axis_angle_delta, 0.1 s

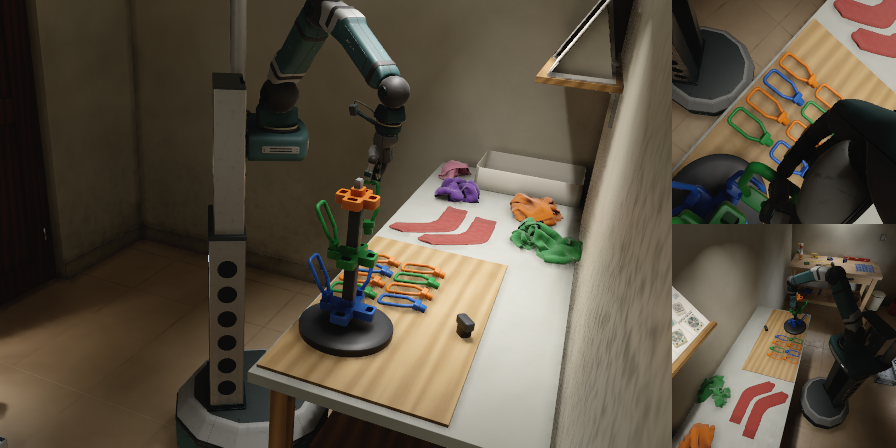R 238 -486 1211, -37 -43 -82, 44 70 -56, 0, tips 18 35 106, 19 54 108, 7 45 62. Base. Camera -153 -1931 1727, 20 90 -39, 98 -18 7

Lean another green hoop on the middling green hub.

position: -0.7 -0.8 0.2; rotation: -0.04 -0.04 -1.00 1.9; thumb: 0.0 0.4 -0.2; index: 0.1 -0.5 -0.3; middle: 0.0 0.0 0.0
base: 0.0 0.0 0.0
